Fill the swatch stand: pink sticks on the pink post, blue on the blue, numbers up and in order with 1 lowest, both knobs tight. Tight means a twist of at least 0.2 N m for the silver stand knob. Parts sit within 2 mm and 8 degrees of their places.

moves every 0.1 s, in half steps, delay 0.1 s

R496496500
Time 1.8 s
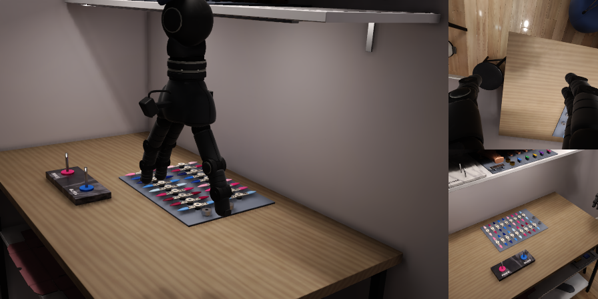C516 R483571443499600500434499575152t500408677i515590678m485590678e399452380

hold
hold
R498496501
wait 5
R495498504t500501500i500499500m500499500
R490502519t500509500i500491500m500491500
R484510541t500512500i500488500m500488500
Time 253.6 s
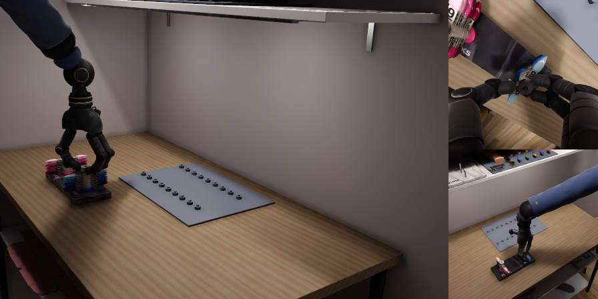C516 R408612572500600500599500489024t500476659i515523660m485523660e378461483

R499496498500478500500
hold
hold
R497498499500504500500t500505500i500495500m500495500
R497498499500506500500e522518491
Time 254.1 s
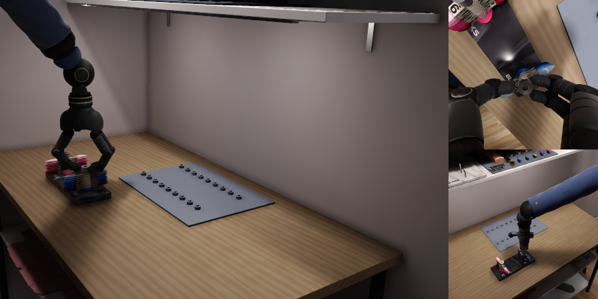C516 R408612572500600500600500499024t500476659i515523660m485522660e377461483

R498496501500506500500t500505500i500495500m500495500e530524484
R499496498500504500500t500503500i500495500m500499500e530526484
R497498499500504500500t500498500i500499500e526524485
R496498500500510500500t500503497i500497498m500496498e532530483
R498498501500532500500t500507495i500494496m500492496e541538478
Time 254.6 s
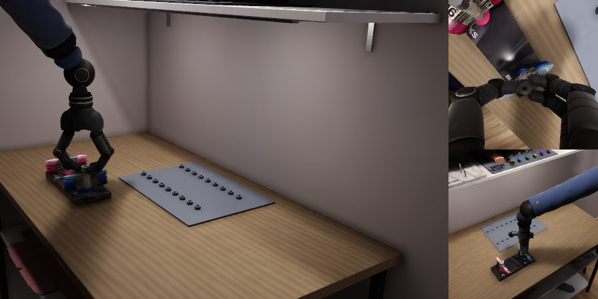C516 R408612572500600500600500494016t500480659i515518661m485519661e384467478

R498498501500558500500t500509494i500492495m500491495
R498496501500574500500t500509495i500491495m500491495
R498494501500586500500t500510495m500491496
R498496501500596500500
R500496500500600500500t500511495i500491496m500489496
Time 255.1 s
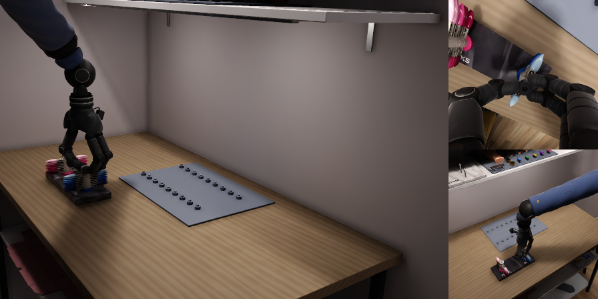C516 R408612572499600500573500432012t500482657i515516659m485517659e391474474

R500496500500600500500i500490496
R500496500499600498500
R502496499499602498500
R502496499500602500500
R501496497502602499500
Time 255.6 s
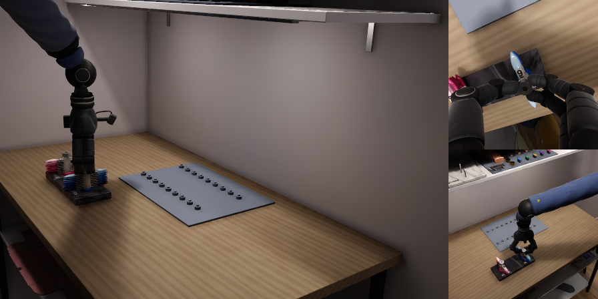C516 R409612573500600500500500400011t500482658i515516659m485516660e397481471

R501496497500602500500i500492496m500490495
R501496497500600500500
R500498496500600500500t500510495i500493497m500491496
R500496496500600500500
R500496496500600500500t500509495e506508498
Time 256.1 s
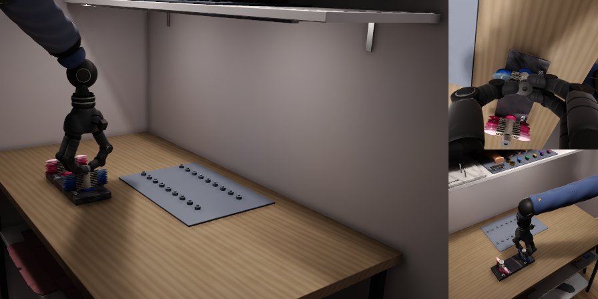C516 R410612572500600500421500439011t500482658i515515660m485516660e402489468

R498498494499596498500m500491495
R498498494499594498500
R498498494500596500500
R498498494502600499500e517526489
R496498495502600499500
